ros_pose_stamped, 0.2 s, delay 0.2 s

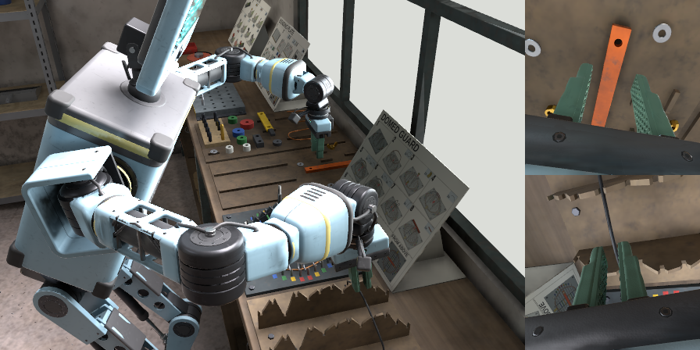R 577 -230 123, 14 5 -99, -94 -31 -15, 13. L 498 419 72, 0 0 -100, -30 95 0, 40. Base. Camera 464 -1029 868, -8 85 -52, 100 8 -4
right_pose: {position: {x: 0.5769, y: -0.2300, z: 0.1230}, orientation: {x: -0.808, y: 0.585, z: -0.043, w: 0.059}}
right_gripper: {position: 0.0130}
left_pose: {position: {x: 0.4976, y: 0.4185, z: 0.0724}, orientation: {x: 0.152, y: -0.988, z: 0.001, w: 0.002}}
left_gripper: {position: 0.0398}
base: {forward: 0.0000, left: 0.0000, turn_left: 0.000}

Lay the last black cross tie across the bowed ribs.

right_pose: {position: {x: 0.5774, y: -0.2302, z: 0.1149}, orientation: {x: -0.807, y: 0.586, z: -0.043, w: 0.059}}
left_pose: {position: {x: 0.4975, y: 0.4184, z: 0.0725}, orientation: {x: 0.152, y: -0.988, z: 0.001, w: 0.002}}
base: {forward: -0.0001, left: 0.0000, turn_left: 0.000}
